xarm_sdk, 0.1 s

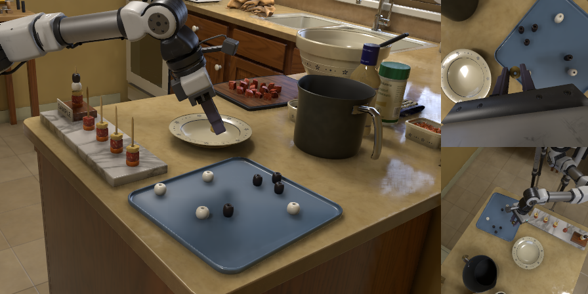R 777 -95 113, 38 -28 -88, -61 -80 -1, 24. Camera 142 -720 466, 66 63 -41, 71 -70 7
arm.set_servo_cartesian([777.2, -95.3, 113.4, -179.7, -28.0, -37.5])
arm.set_gripper_position(182)

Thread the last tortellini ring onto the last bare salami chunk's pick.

arm.set_servo_cartesian([761.4, -43.8, 120.0, -180.1, -28.3, -51.0])
arm.set_gripper_position(163)
